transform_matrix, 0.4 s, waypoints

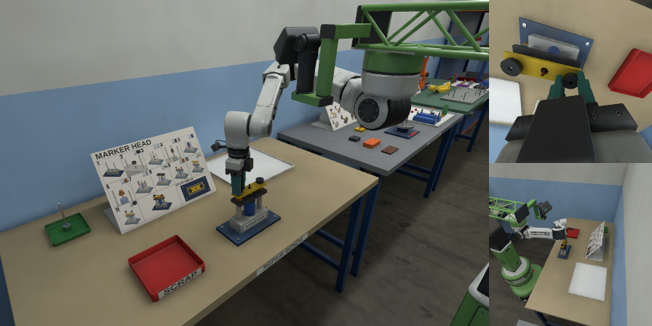R 594 303 978, 0 0 -100, -53 85 0, 27. Base. Camera -75 765 1484, 72 -52 -45, -59 -81 0
matrix: -0.846 -0.533 0.002 0.594 -0.533 0.846 -0.002 0.303 0.000 -0.003 -1.000 0.978; gripper: 0.027
base: 0.000 0.000 0.000

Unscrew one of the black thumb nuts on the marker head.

matrix: -0.080 -0.997 0.004 0.593 -0.997 0.080 0.000 0.303 -0.001 -0.003 -1.000 0.978; gripper: 0.000
